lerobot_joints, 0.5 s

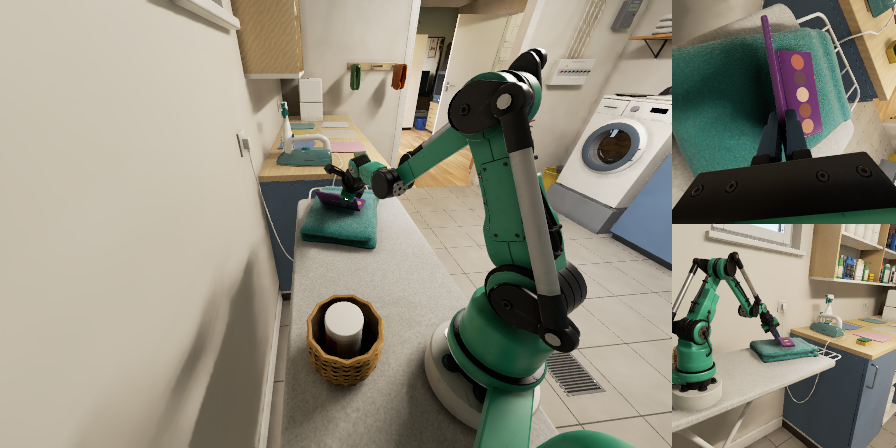R joints 23 33 135 -12 52 139, 412 -206 975, 50 -39 -77, 22 -81 55, 5. Camera 56 271 1288, 53 -64 -56, -77 -63 0
{"j1.pos": 22.8, "j2.pos": 32.8, "j3.pos": 134.8, "j4.pos": -12.0, "j5.pos": 52.3, "j6.pos": 139.4, "grip.pos": 7}

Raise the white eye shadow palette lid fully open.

{"j1.pos": 22.8, "j2.pos": 32.8, "j3.pos": 134.8, "j4.pos": -12.0, "j5.pos": 52.2, "j6.pos": 139.4, "grip.pos": 30}
